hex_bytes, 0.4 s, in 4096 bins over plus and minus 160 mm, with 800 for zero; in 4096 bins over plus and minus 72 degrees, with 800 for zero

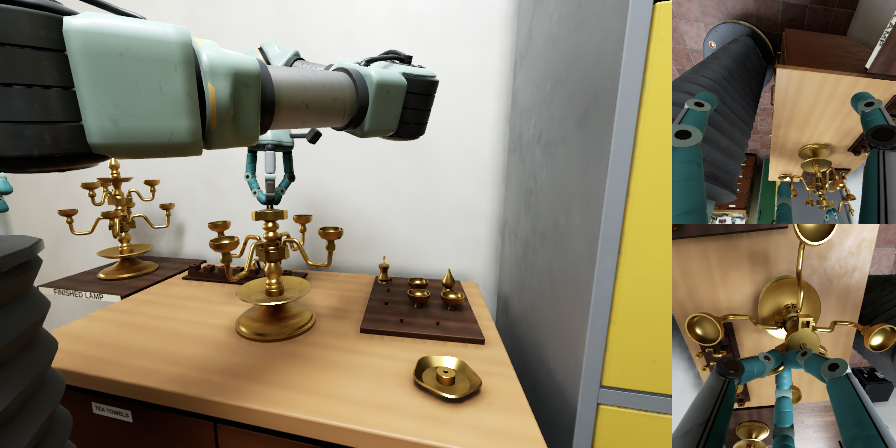R -128 57 611, -4 100 -5, -75 -6 -66, 4, tips 0 -10 146, 7 4 145, -10 5 146. L -597 46 512, 30 95 -5, -33 15 93, 142, tips 0 82 147, 71 -41 147, -71 -41 147. Base. Camera 1198, 0 18 98, 100 2 0

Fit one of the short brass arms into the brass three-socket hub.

800800800800800800ED280D74B84285E84281B749890869800800800800800800000800800800800800800800800800800800800
